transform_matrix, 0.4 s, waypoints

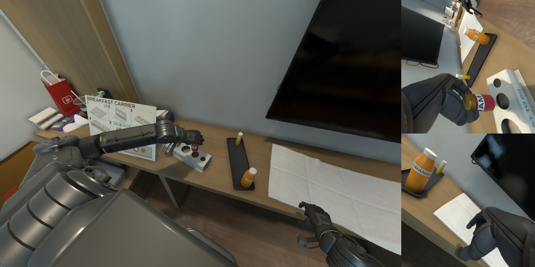R 401 -238 79, 20 3 -98, 97 14 20, 27, tips 12 12 105, 12 67 106, 5 37 62, -8 34 55, -18 33 50. L 457 258 144, 41 23 -88, -50 87 -1, 30, tips 13 -19 104, 17 -62 105, 3 -62 105, -10 -56 102, -23 -57 92. Base. Camera 122 38 657, 59 32 -74, 48 -88 0
right matrix: -0.140 0.969 0.202 0.401 0.990 0.136 0.031 -0.238 0.002 0.205 -0.979 0.079; gripper: 0.027; thumb: 0.012 0.012 0.105; index: 0.012 0.067 0.106; middle: 0.005 0.037 0.062; ring: -0.008 0.034 0.055; little: -0.018 0.033 0.050
left matrix: -0.764 -0.496 0.412 0.457 -0.441 0.868 0.228 0.258 -0.471 -0.008 -0.882 0.144; gripper: 0.030; thumb: 0.013 -0.019 0.104; index: 0.017 -0.062 0.105; middle: 0.003 -0.062 0.105; ring: -0.010 -0.056 0.102; little: -0.023 -0.057 0.092
base: 0.000 0.000 0.000

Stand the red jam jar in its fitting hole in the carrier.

right matrix: -0.140 0.969 0.203 0.401 0.990 0.136 0.032 -0.239 0.003 0.205 -0.979 0.079; gripper: 0.028; thumb: 0.012 0.012 0.104; ring: -0.009 0.034 0.055
left matrix: -0.766 -0.497 0.408 0.455 -0.438 0.868 0.235 0.258 -0.471 0.001 -0.882 0.115; gripper: 0.016; thumb: 0.013 -0.038 0.099; index: 0.017 -0.049 0.102; middle: 0.004 -0.054 0.103; ring: -0.010 -0.055 0.102
